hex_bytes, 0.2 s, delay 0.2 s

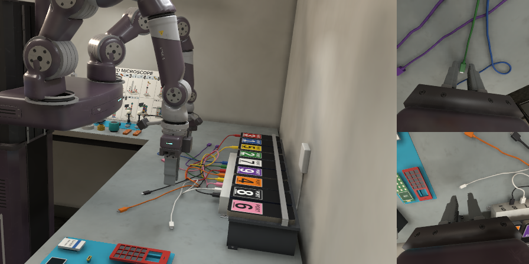R -41 384 938, 0 100 0, 15 0 99, 25. L -25 499 1579, 0 100 1, -88 0 -48, 25. Base. Camera 523, 2 26 96, 100 -8 0

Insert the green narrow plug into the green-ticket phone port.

800800800800800800BC48007FF806800800800BC4800800800
